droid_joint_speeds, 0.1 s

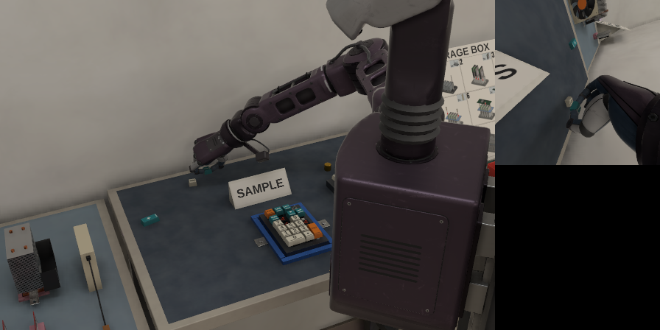R joints 87 73 -116 85 93 -13 -45, 542 -414 37, 37 -34 -86, 70 71 3, 6, tips 15 25 91, 15 50 92, 6 37 57, -8 34 51, -18 34 46. Torso joints 652. Base. Camera -23 604 758, 35 -78 -52, -92 -39 -4

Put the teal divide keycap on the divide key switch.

[-0.31, 0.18, 0.55, 0.66, -2.12, -0.58, 2.21, 1.00, 0.000, 0.000, 0.000, 0.000, 0.000, 0.000, 0.000, 0.000, 0.000, 0.000, 0.000, 0.000, 0.000, 0.000, 0.000, 0.000, 0.000, 0.000, 0.00]
